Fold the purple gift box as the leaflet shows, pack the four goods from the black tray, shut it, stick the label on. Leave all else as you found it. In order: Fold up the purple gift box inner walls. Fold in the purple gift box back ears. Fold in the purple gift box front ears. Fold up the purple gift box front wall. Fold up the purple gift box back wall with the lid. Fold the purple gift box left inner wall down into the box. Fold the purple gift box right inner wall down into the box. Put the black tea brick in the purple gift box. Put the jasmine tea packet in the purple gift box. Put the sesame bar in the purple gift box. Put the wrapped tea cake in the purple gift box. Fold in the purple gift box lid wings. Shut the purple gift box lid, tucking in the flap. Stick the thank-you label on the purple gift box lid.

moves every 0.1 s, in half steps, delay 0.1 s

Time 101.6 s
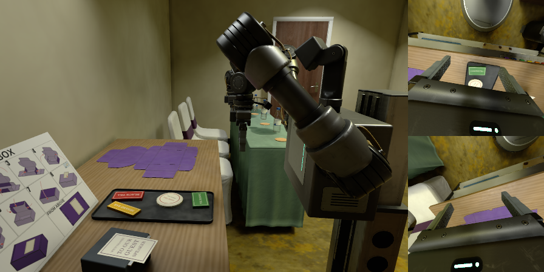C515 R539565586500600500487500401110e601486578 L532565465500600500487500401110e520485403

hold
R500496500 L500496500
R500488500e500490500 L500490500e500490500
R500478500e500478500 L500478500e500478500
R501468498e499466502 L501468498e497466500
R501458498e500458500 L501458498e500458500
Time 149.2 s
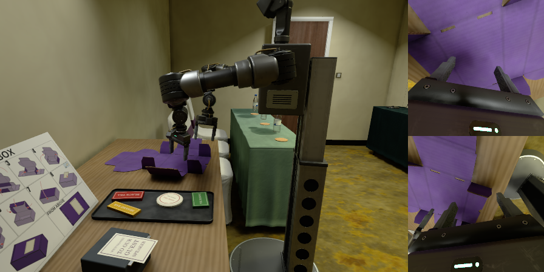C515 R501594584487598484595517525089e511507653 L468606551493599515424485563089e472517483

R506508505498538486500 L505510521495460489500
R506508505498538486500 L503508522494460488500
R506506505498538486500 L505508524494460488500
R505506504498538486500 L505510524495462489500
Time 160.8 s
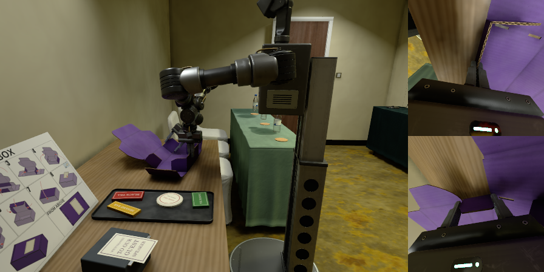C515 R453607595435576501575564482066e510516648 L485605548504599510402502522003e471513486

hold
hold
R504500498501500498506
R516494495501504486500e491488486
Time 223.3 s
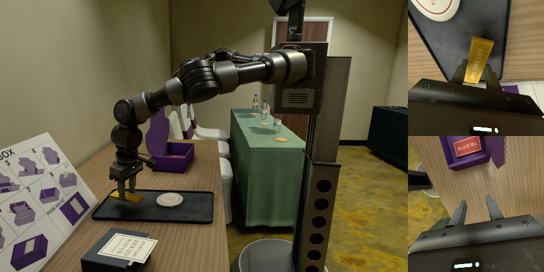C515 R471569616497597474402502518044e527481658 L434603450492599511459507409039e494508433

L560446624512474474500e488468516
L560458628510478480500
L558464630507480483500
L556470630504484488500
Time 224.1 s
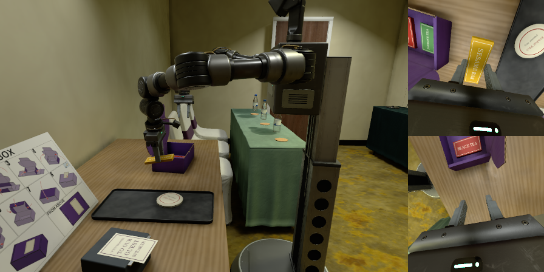C515 R471569616497597474402502518044e527482658 L455588500507598519487520403039e490501442

L539490633492496507500
L532496632491500513500
L522502633487504518500
L501520627483510527500
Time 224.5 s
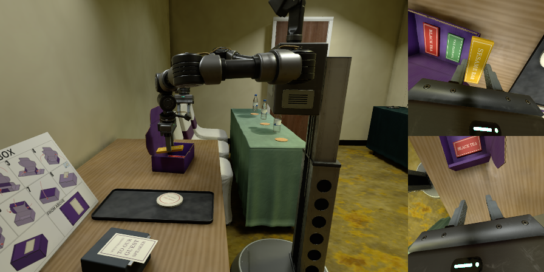C515 R471569616497597474402502518044e527482658 L463586526501599514488514402039e486501460

L479530616481512533500e502504656
L478526573485510527500
L488508531
hold
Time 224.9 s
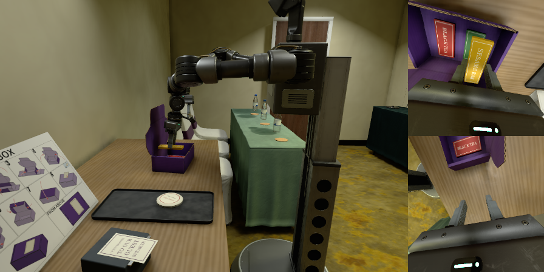C515 R471569617497597474402502518044e527482658 L461591546485599503480500402039e486502487

L498498493
hold
hold
L500538503
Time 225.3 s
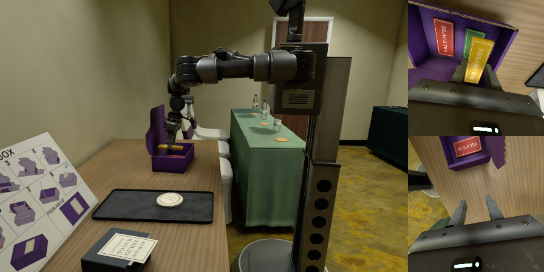C515 R471569616497597474402502518044e527482658 L460591545484599504480500402039e486502488

L502574501500498500500
L502592497
L500578497
L501560498
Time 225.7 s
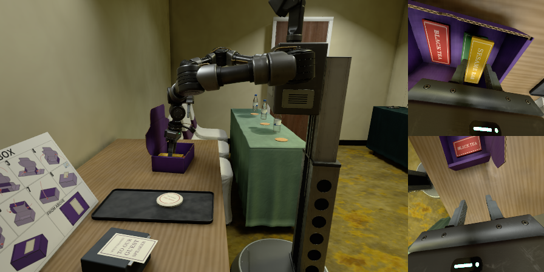C515 R471569616497597474402502518044e528482658 L460604545485599503481500402039e487510490

L502544501500500500511
L502524501
hold
hold
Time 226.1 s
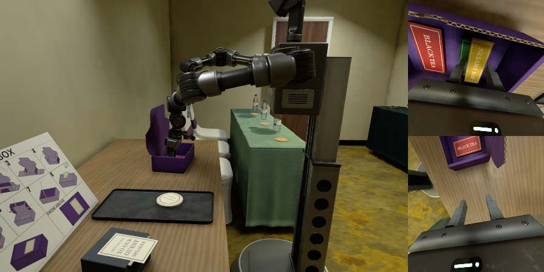C515 R471569616497597474402502518044e527482658 L460612545485599503481500402050e488516491

hold
hold
hold
hold
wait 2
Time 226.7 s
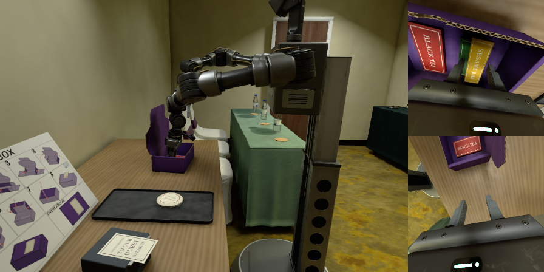C515 R471569616497597474402502518044e527482658 L460612545485599503481500402050e488517491

L501498498
Le498490503
hold
hold
hold
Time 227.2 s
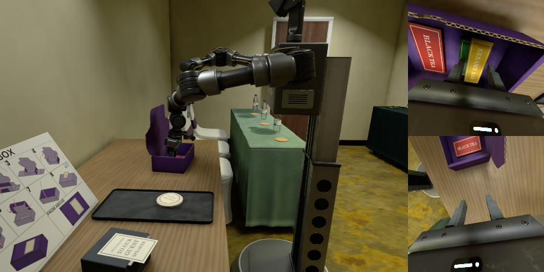C515 R471569616497597474402502518044e528482658 L460612545485599503481500402050e488515491

L500462500
L501424498500500500540
L499386492499500502540
L501378476500500500540
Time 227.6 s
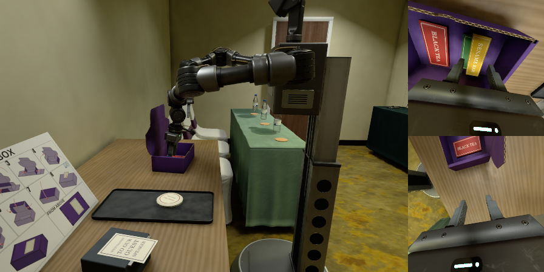C515 R471569616497597474402502518044e528482658 L460602545484599503481500402060e487511490

L506396435500500500540e487428423
Re500500500 L511430391500500500527e493446388
L515464362499498502500e501468364
L515482352499496502500e511484357
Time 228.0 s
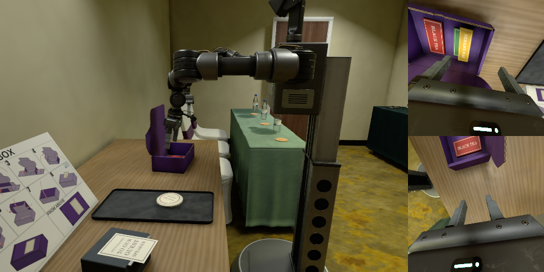C515 R471569616497597474402502518044e528482658 L462584531483599503480500402108e485498476

L517498351500496503500e523498358
L516506353499496504500e534502359
L518512357501494506500e543506360
L515518357501492506500e554510366
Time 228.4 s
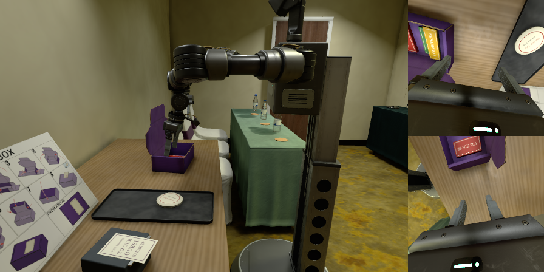C515 R471569616497597474402502518044e527482658 L465584502480598503483500401108e488496447

L515526355500490507500e563516370
L513536361500490510500e570520380
L508556374501488513500
L503568395502486514500
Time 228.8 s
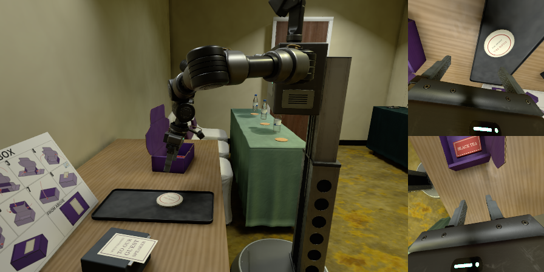C515 R471569616497597474402502518044e528482658 L467590474474597502490500401108e500499422

L500550436
L500520473501496506500
hold
hold
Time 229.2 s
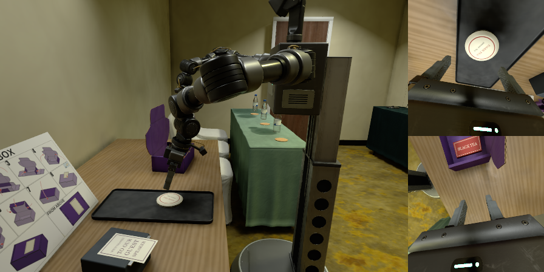C515 R471569616497597474402502518044e528482658 L467598462469595502495500400108e509505410

hold
hold
L503528492500500500494
L506554485
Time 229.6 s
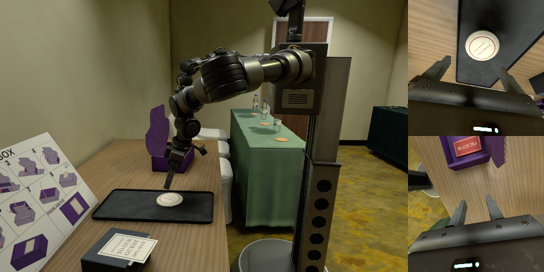C515 R471569616497597474402502518044e528482658 L467598463468595502495500400108e510505410

L509564482
L505556489
L504548495
L501542498
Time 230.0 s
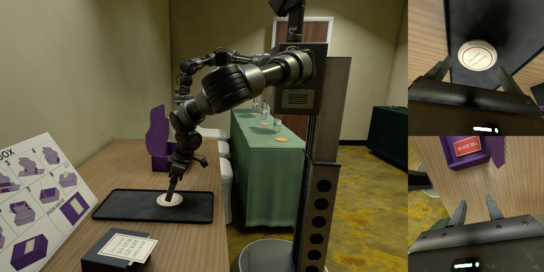C515 R471569616497597474402502518044e528482658 L468610460469595501495500400102e511511410

L500526500500500500500
hold
hold
L502498501500500500492
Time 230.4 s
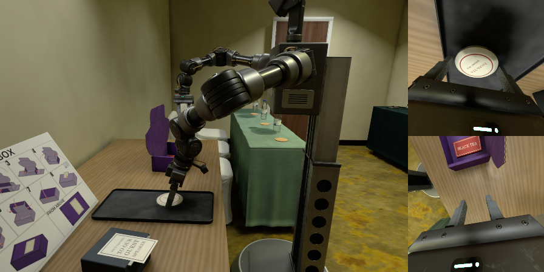C515 R471569616497597474402502518044e528482658 L468614460469595501495500400102e511514410

hold
L500498500500500500492
L500500500
L500502500500500500492
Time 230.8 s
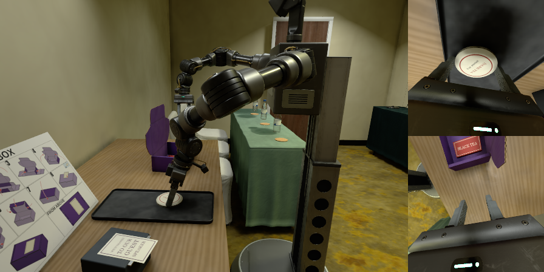C515 R471569616497597474402502518044e527482658 L468614460469595501495500400092e511514411

hold
L498504499501500498492
Le497494500
hold
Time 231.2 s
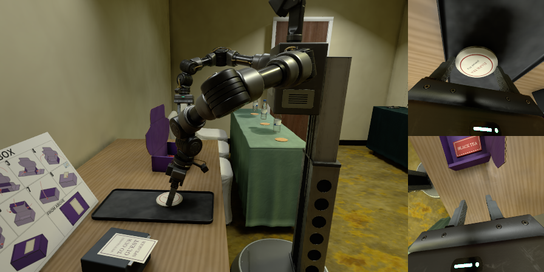C515 R472569616497597474402502518044e528482658 L468614460469595501496499400090e511514411

hold
hold
L500474503502502501500
L502444514499506502500
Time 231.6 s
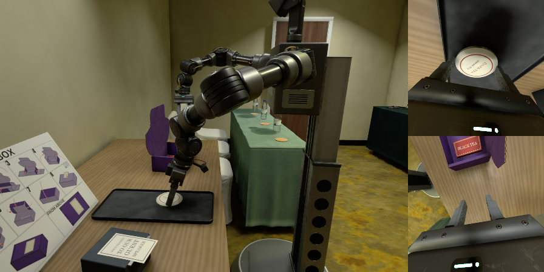C515 R472569616497597474402502518044e528482658 L468613460469595501495499400090e510513411

L502424551496514502492
L503432577493518502500
L501458563494514501492
hold
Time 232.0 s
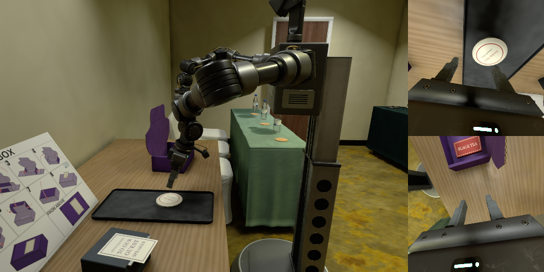C515 R471569616497597474402502518044e527482658 L469600470467595502486497401072e507508414

L500500503498502499492
L501502496500500500500
L502502497500500500492
hold
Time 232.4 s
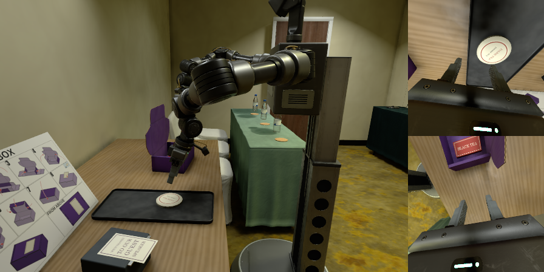C515 R471569616497597474402502518044e528482658 L469600471468595501485496401057e504507417

L500498503500500500492
hold
L500500500500500500492
hold
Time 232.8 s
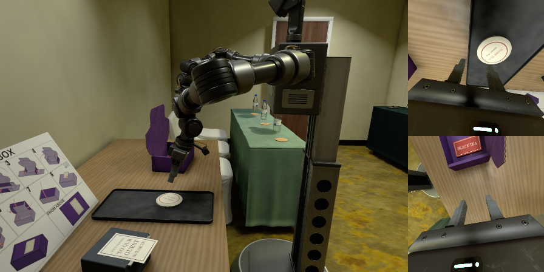C515 R471569616497597474402502518044e528482658 L469600472468595501485496401041e504507417

L501502498500500500492
hold
L500500500500500500492
hold
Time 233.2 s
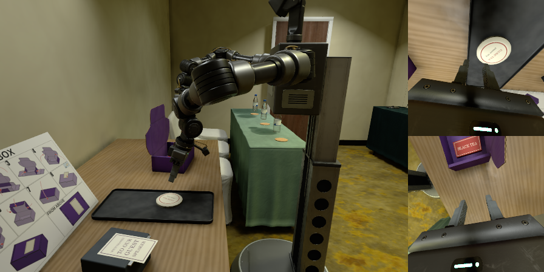C515 R471569616497597474402502518044e528482658 L469600471468595501485496401025e504508417

L500498500500500500492
hold
L500500500500500500494
hold
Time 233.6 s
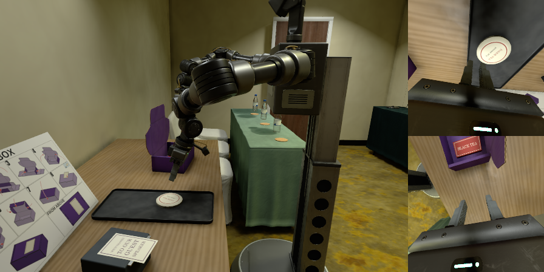C515 R471569616497597474402502518044e528482658 L469600471468595501485496401010e504507417

L500500500500500500497
hold
L500498500500500500497
L501502496500498500540
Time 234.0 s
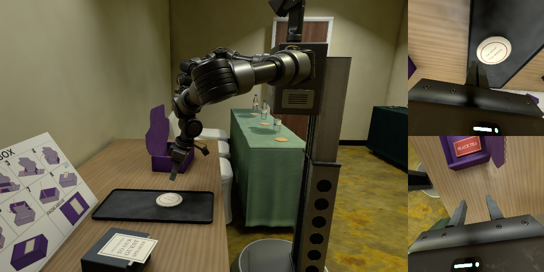C515 R471569616497597474402502518044e528482658 L469600471468595501485496401000e504508417

L499506484500496500540
L499508474503494500540
L497508470503492500540
L497510470503492500540
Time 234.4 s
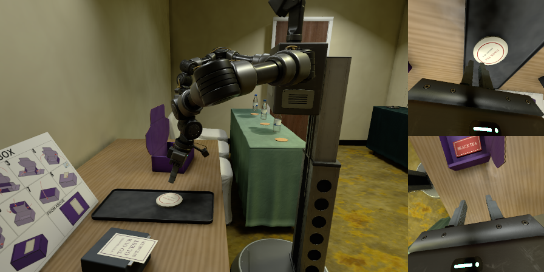C515 R471569616497597474402502518044e528482658 L468601468468595501488497401020e506508415

L499510472503492500540
L497510473504494498540
L497510470503492500540
L498508476503494500536
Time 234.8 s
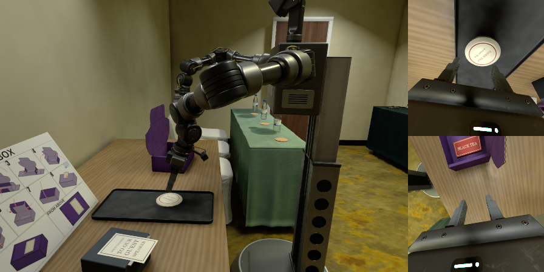C515 R471569616497597474402502518044e528482658 L468603462469595501493499400078e510509411

hold
hold
hold
hold
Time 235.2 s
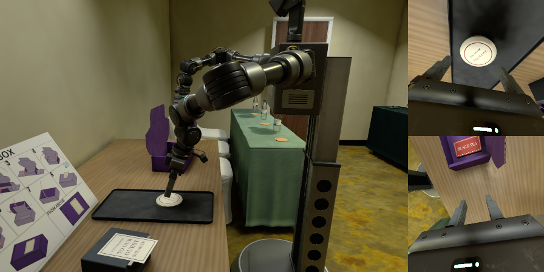C515 R471569616497597474402502518044e528482658 L468604460469595501495500400107e512509409

hold
L496526499
L494552498
L496562499
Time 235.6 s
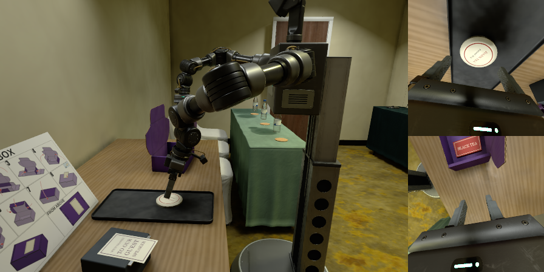C515 R471569616497597474402502518044e528482658 L467607460469595501495500400107e511510409

L497548500e495520511
L500528500
hold
hold
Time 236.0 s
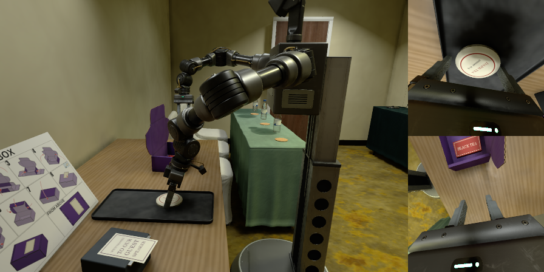C515 R471569616497597474402502518044e528482658 L467615460469595501495500400107e510515411

L502500501500500500460
L500500500500500500460
L500500500500500500460
L500500500500500500460
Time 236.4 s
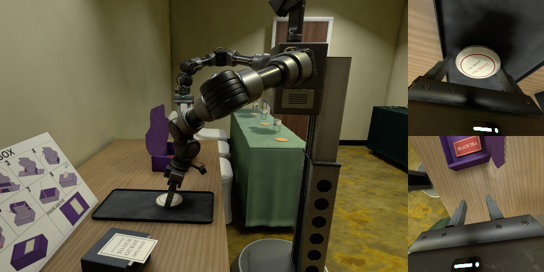C515 R471569616497597474402502518044e528482658 L467615460469595501495500400096e510515411

L500500500500500500490
L500500500500500500490
L500500500500500500490
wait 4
L500476500
L501452506
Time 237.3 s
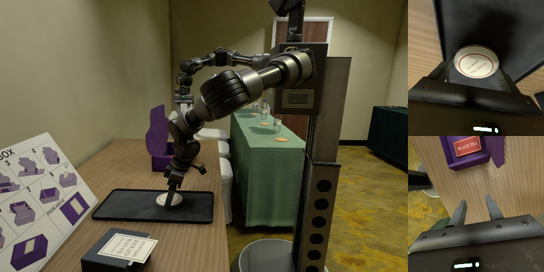C515 R471569616497597474402502518044e527482658 L467615460469595501495500400094e510515411

L500426534500506500500
L501418573499512502500
L497424609499516502500e441464563
L494444630499516502500e429474590
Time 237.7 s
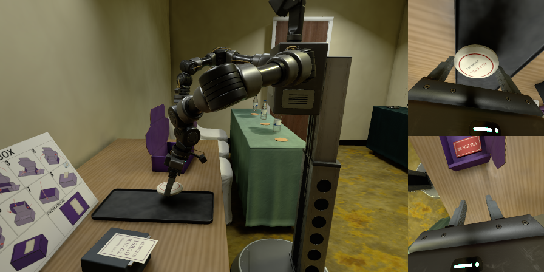C515 R471569616497597474402502518044e527482658 L467603466469595503492500400094e508510413

L492460643499516502500e424480613
L491468645499514502500
L491474645500514503500
L492480643500512503500
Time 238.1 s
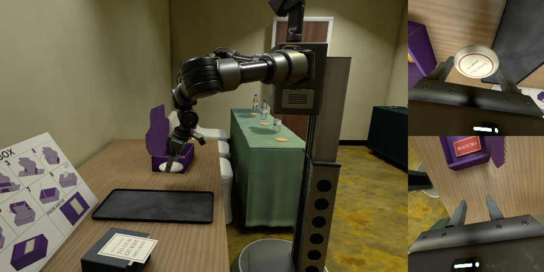C515 R471569616497597474402502518044e528482658 L466594493468595505481499402094e494505433

L492484646500512503500e459494636
L491486647499510502500e467494640
L492490646500508500500e480498639
L492494646e490500639
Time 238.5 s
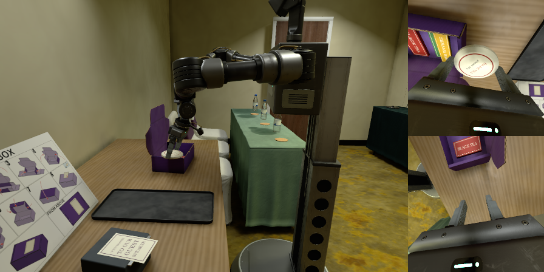C515 R471569616497597474402502518044e527482658 L464591521467594508474499404094e486504459

L493496644e500500642
L496498644500498500500e512506643
L501502644501490498500e524508649
L503508634502482497500
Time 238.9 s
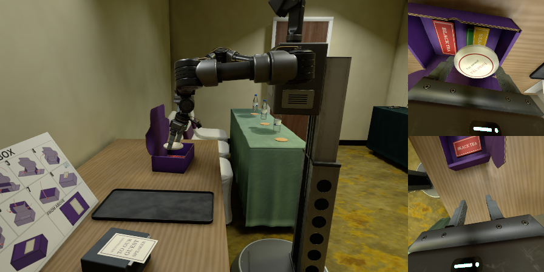C515 R471569616497597474402502518044e527482658 L463590549468594508472499404094e486505487

L503508587502486497500
L504502535
L500500500
hold
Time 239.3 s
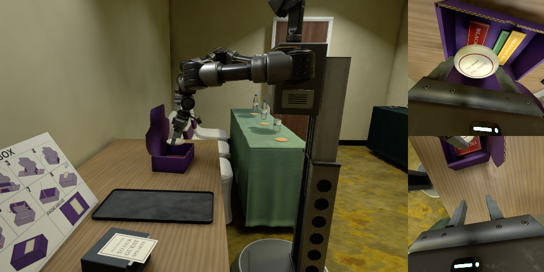C515 R471569617497596474402502518044e528482658 L464592569470595506480500402094e491507507

hold
hold
hold
L500500503
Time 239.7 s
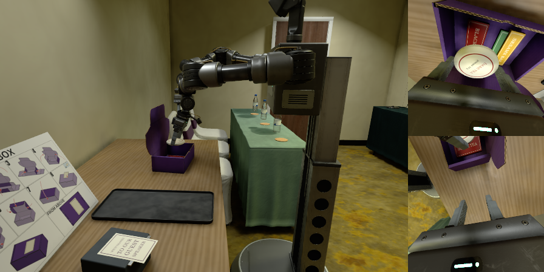C515 R471569616497597474402502518044e527482658 L463592568470595506480500402094e491507506

hold
hold
hold
hold
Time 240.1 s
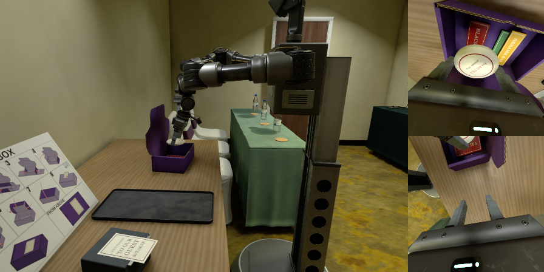C515 R471569616497597474402502518044e528482658 L463592568470595506480500402094e491507507

L502538501500498500500
L501574498
L501590498499498502500
L498576499
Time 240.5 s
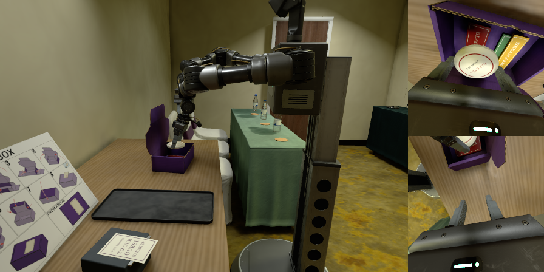C515 R471569616497597474402502518044e528482658 L464599568470595506481500402094e492512508

L502558501e514548505
L503542500500500500510
L503524500
hold
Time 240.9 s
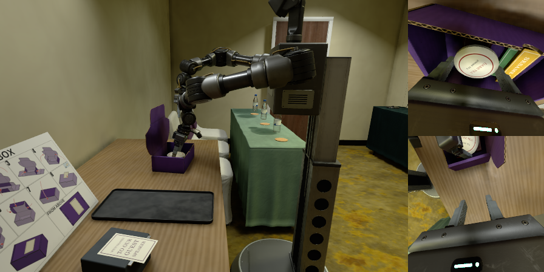C515 R471569616497597474402502518044e528482658 L464611568470595505481499402094e495521509

hold
hold
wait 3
L500498497
hold
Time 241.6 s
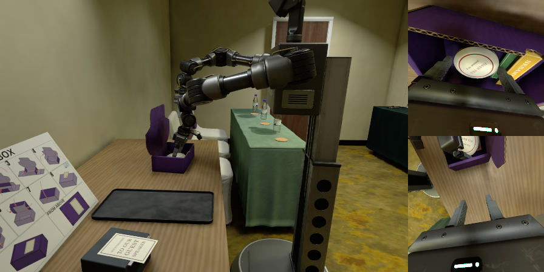C515 R471569616497597474402502518044e528482658 L464612568469595505481499402104e495522509

L500498497
hold
hold
hold
L500464500
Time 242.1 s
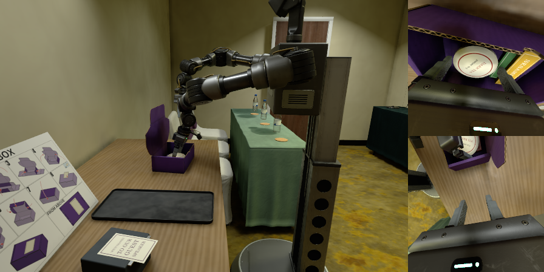C515 R471569616497597474402502518044e528482658 L464612568469595505481499402104e495522509

L501424498500504500460
L510388490496518502460
L521378475491540506460e470416456
L527378450483572513460e467388434
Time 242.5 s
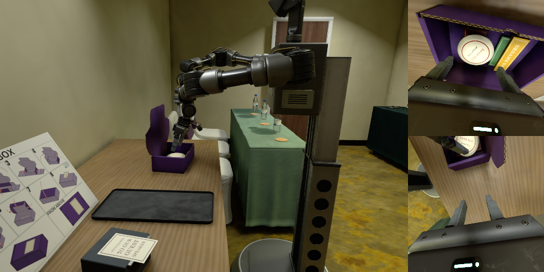C515 R471569616497597474402502518044e528482658 L465597567469595506474498403092e492515506

L528390424474598515460
L523410408468610516474
L511420407465614517500
L499430410464614518500
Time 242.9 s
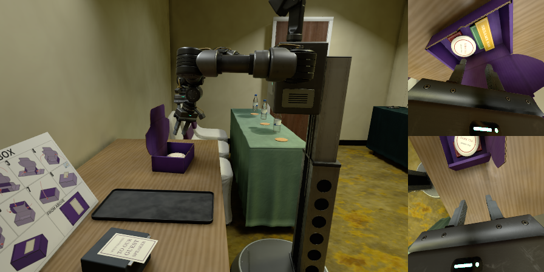C515 R472569616497597474402502518044e527482658 L469576552464593512423478440044e486495490

L493438415464616518500
L488448425464614518500e509446400
L484456431464612518500e514452406
L479462437464612518500
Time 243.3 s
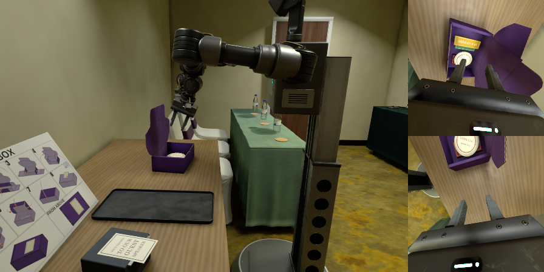C515 R471569616497597474402502518044e527482658 L468565536464591519410461517044e486483469

L474468444465612517500
L471474451465612517500
L466480458465614517500e517478446
L463486466468616516500e514480463
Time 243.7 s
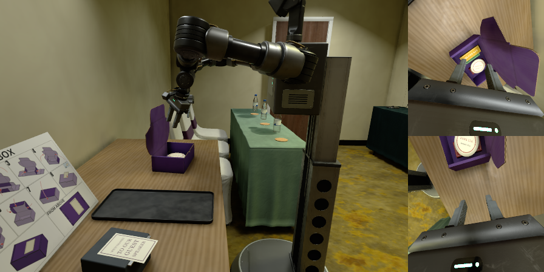C515 R471569616497597474402502518044e528482658 L463559526469592523454464581044e489477453

R494496495 L461490472471618516500e512482474
R460480470 L461496479475616514500
R421464439 L457500484477618515500
R398472420 L451508489479618512500
